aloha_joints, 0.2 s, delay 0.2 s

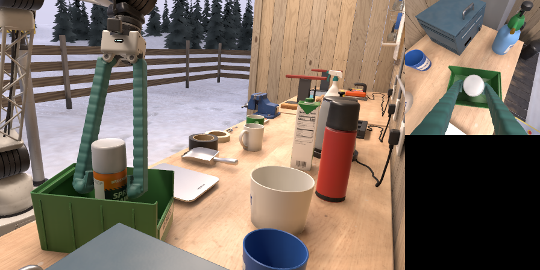R joints 5 22 78 -19 71 66, 934 -210 115, 13 -32 -94, -92 -40 1, 81. Torso joints 169. Camera 1369 -593 385, -48 83 -28, 86 51 3
[0.094, 0.386, 1.370, -0.335, 1.232, 1.156, 0.43, 0.169]

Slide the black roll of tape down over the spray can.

[0.094, 0.384, 1.314, -0.329, 1.287, 1.136, 0.64, 0.169]
